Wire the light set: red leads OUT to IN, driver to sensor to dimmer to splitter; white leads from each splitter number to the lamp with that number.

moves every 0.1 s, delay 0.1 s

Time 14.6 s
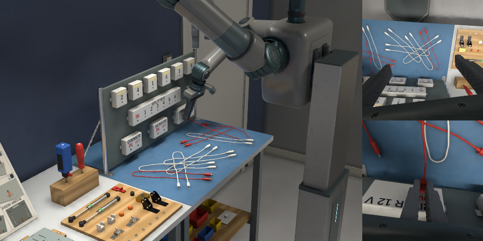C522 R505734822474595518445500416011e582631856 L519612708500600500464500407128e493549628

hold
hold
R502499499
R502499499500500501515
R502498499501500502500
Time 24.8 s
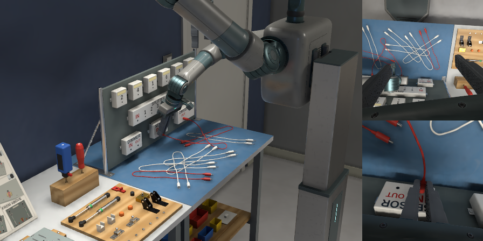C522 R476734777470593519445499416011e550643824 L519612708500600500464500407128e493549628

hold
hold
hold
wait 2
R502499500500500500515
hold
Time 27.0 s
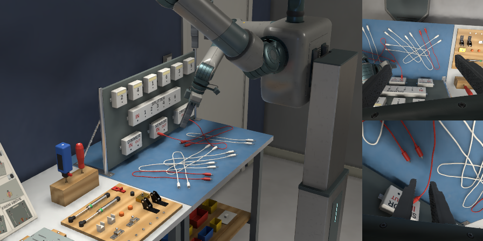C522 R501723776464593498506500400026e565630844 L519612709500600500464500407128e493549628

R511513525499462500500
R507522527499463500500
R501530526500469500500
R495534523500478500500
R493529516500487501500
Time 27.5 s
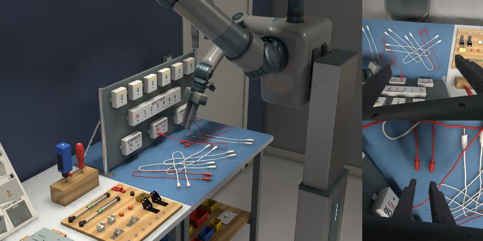C522 R504730785470593481551499414026e574624852 L519612709500600500464500407128e493549628

R496519508
hold
hold
hold
hold
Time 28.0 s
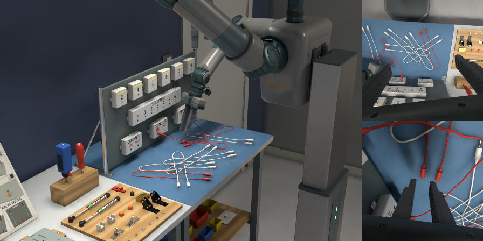C522 R502737788471593479558500418026e574627852 L519612709500600500464500407128e493549628

R501500501
hold
R501502500
R501510500
R501520500500499500500
R501527500
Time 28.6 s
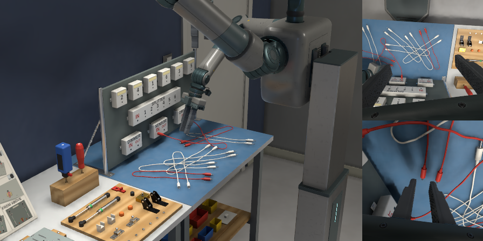C522 R502738788471593479557500418026e574628851 L519612709500600500464500407128e493549628

R500529500e492518491
R501526500e493515492
R501520500e494513493
R501513500e496510495
Re498507497
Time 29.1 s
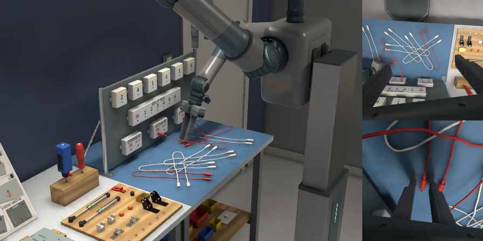C522 R502748789471593479558499419026e572634849 L519612709500600500464500407128e493549628

hold
hold
hold
R502499500
R502499500500500500474
hold
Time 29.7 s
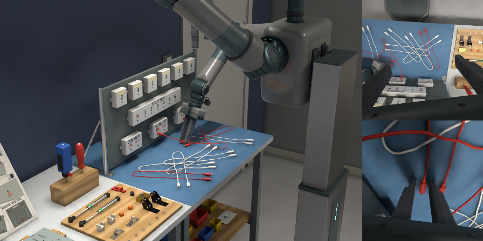C522 R502750789471593479558500419026e572635849 L519612709500600500464500407128e493549628

hold
hold
R502495499
R505480497
R510461494
R517443489
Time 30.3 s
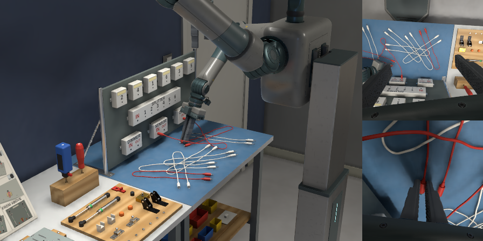C522 R502749788471593479558500419011e572635849 L519612709500600500464500407128e493549628

R523434485500501500500
R527435480500508500500
R526445476500516500500
R520461477500526500500
R511476480500533500500
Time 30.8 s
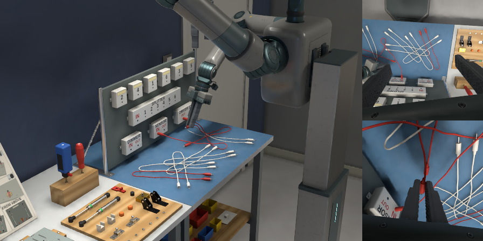C522 R510726783469593481553500415011e577622854 L519612709500600500464500407128e493549628

R503487483499538500500
R498494485499540501500
R496497487500541501500
R495500488500541502500
R492502490500541502500e470525469
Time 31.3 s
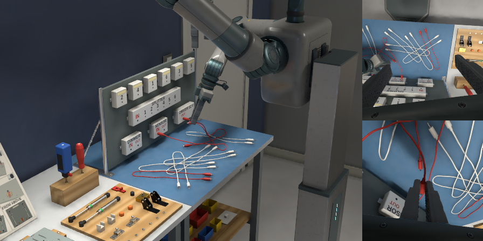C522 R511720776464593497508500400011e572630850 L518612709500600500464500407128e493549628

R487505493500541502500e471524469
R477511500500539501500e473524468
R467518508500535501500
R456525520500525500500
R450530528
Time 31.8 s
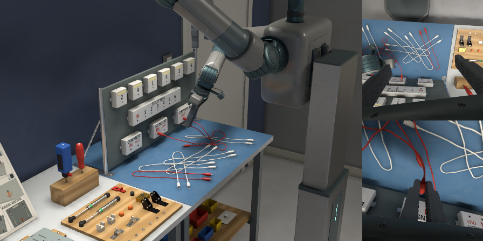C522 R505723774467593516456500410011e561639838 L519612708500600500464500407128e493549628

R451528531500506501500
R460524528
R474515520
hold
hold
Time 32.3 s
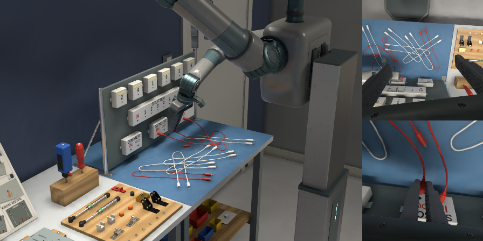C522 R487734784469593520445500417011e558644834 L518612709500600500464500407128e493549628

hold
hold
hold
R499499502
R496499504
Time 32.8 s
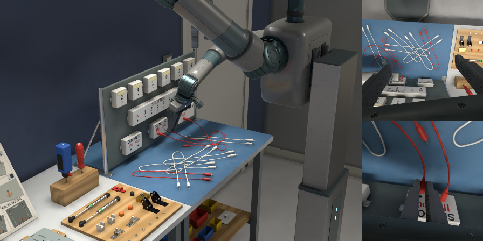C522 R486735785469593520445500416011e559644834 L519612708500600500464500407128e493549628

R493499506
R492498506
R491498507
R490497508
R488497509
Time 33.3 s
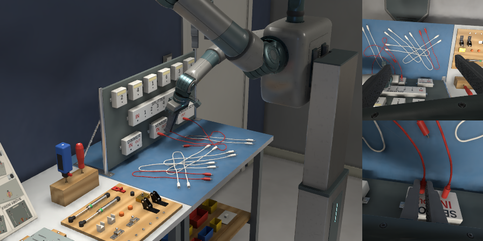C522 R484735787469593520445500416011e558644833 L519612708500600500464500407128e493549628

R487497510
R489497508
hold
R494498505
R497498503
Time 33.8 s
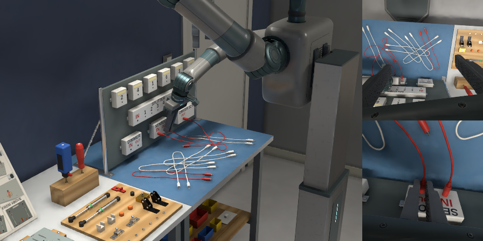C522 R483734787471594519445500416011e558644833 L519612708500600500464500407128e493549628

R498499503
hold
hold
hold
R501499500500500500500
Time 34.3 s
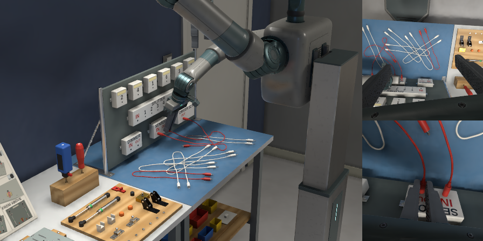C522 R483734787470593519445500416011e558644833 L519612708500600500464500407128e493549628

hold
hold
hold
R502499500
hold
hold
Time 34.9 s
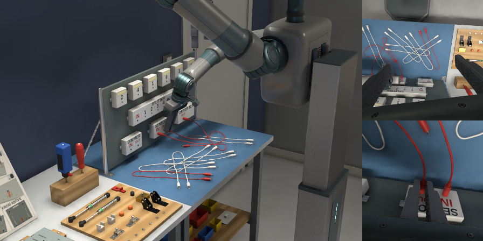C522 R483734787470593519445500416011e558644833 L518612708500600500464500407128e493549628

hold
R502499500500500500515 L502499500500500500460
L502499500500500500460
L502499500500500500460
L502499501500500500460
L502499501500500500460
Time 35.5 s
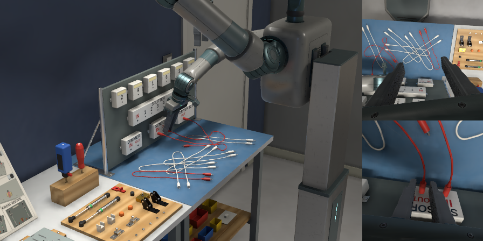C522 R483734787470593520445500416026e558644833 L518612708500600500464500407060e493549628

L502499501500500500479
hold
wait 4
R503493499501500501500 L496507505
R508485496501500502500 L486520512
R520476488 L475535520500499501500
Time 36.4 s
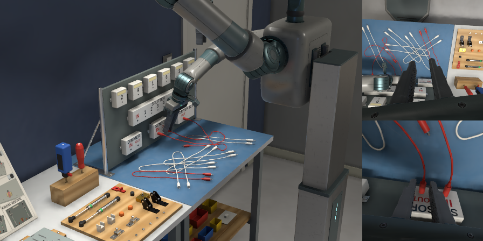C522 R483734787470593520445500416026e558643833 L518612709500600500464500407026e493549628

R536470479 L466547527500498501500
R548462475499501500500 L462555531500497501500e473520529
R554451477498502498500 L462560533501497502500e473521532
R554440484498503496500 L465562534501497503500e474521534
R553433489497503495500 L469564534502497504500e474522538
